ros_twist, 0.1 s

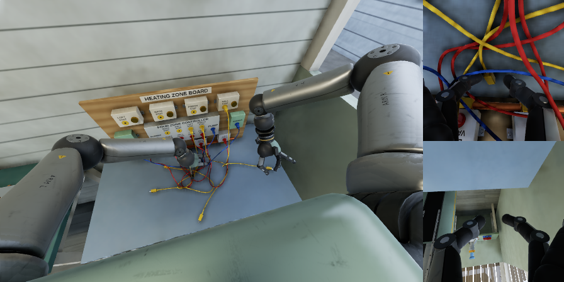R 328 -347 187, -57 -14 -81, 13 -99 8, 25, tips 0 -22 145, 23 102 129, 0 21 146, -23 103 129. L 543 -5 25, 39 -8 -92, 13 99 -3, 31, tips 0 24 145, 23 -103 129, 0 -25 147, -23 -103 129. Base. Camera 127 -19 774, 58 -14 -80, -24 -97 0

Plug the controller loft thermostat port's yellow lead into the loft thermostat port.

right_twist: {linear: {x: 0.000, y: 0.000, z: 0.000}, angular: {x: 0.00, y: 0.00, z: 0.00}}
right_gripper: {position: 0.025}
right_thumb: {thumb_x: 0.000, thumb_y: 0.000, thumb_z: 0.000}
right_index: {index_x: 0.000, index_y: 0.000, index_z: 0.000}
right_middle: {middle_x: 0.000, middle_y: 0.000, middle_z: 0.000}
right_ring: {ring_x: 0.000, ring_y: 0.000, ring_z: 0.000}
left_twist: {linear: {x: 0.011, y: -0.018, z: -0.013}, angular: {x: 0.02, y: -0.05, z: 0.39}}
left_gripper: {position: 0.010}
left_thumb: {thumb_x: 0.000, thumb_y: -0.073, thumb_z: -0.025}
left_index: {index_x: 0.000, index_y: 0.023, index_z: 0.026}
left_middle: {middle_x: 0.000, middle_y: 0.105, middle_z: -0.045}
left_ring: {ring_x: 0.000, ring_y: 0.029, ring_z: 0.025}
cmd_vel: {linear: {x: 0.000, y: 0.000}, angular: {z: 0.00}}
